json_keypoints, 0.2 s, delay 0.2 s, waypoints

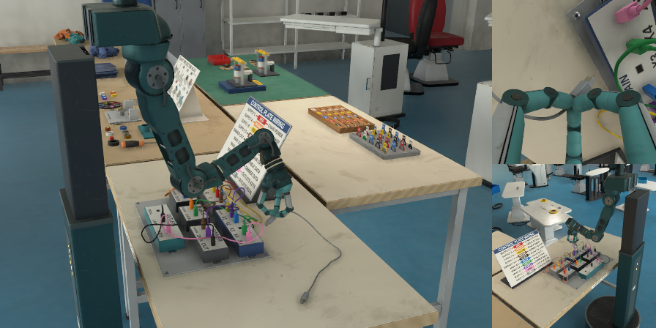R 450 -9 905, -5 0 -100, -42 91 2, 1, tips 0 -11 137, 6 3 134, -8 5 137. Base. Camera -272 -1488 1744, 36 85 -37, 92 -39 0
{"arm": {"points": [455.4, -8.6, 1025.0, 453.9, -18.1, 904.9, 445.1, 1.1, 905.3], "thumb": [0.0, -10.7, 137.3], "index": [6.0, 3.4, 134.2], "middle": [-7.8, 4.5, 137.5]}, "base": [0.0, 0.0, 0.000]}

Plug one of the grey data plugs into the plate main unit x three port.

{"arm": {"points": [432.6, 12.9, 997.1, 437.3, 4.8, 877.1, 428.3, 22.6, 877.2], "thumb": [0.0, -3.7, 132.2], "index": [2.0, 1.4, 131.2], "middle": [2.2, -1.5, 130.5]}}
